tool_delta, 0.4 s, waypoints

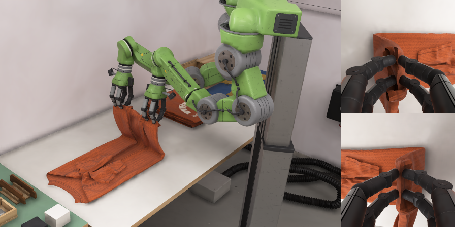R -172 779 1635, -11 98 -13, 62 17 77, 1, tips 19 -4 146, 18 13 146, -18 13 145, -18 -5 146. L -28 779 1520, -11 99 -13, -62 -17 -77, 1, tips 18 6 147, 18 -12 147, -18 -9 147, -18 9 147. Base. Camera 1776, 3 44 90, 100 -6 0

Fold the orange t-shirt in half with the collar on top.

R500500500500500500499t500531478i500457470m500458471r500541466 L500500500500500500499t500466476i500545467m500547464r500456465 B562591501
